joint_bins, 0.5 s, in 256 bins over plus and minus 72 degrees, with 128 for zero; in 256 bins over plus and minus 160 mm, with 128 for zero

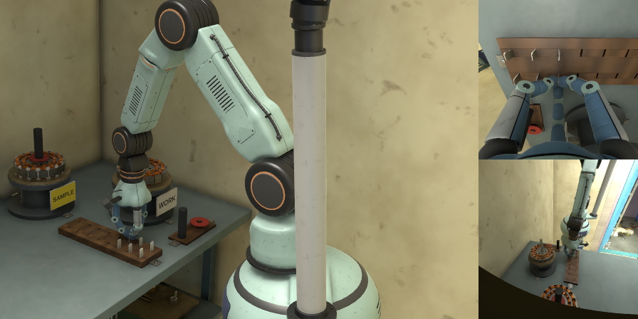R joints 31 30 121 9 23 17, 340 -215 39, 0 0 -100, 56 -83 -1, 1, tips 0 -7 146, 6 4 145, -10 6 147. Torso joints 288. Base. Camera 6 1157 806, 5 -93 -37, -99 -8 7

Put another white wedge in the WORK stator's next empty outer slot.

133 112 125 124 147 118 0 128 128 128 128 128 128 128 128 128 128 128 128 128
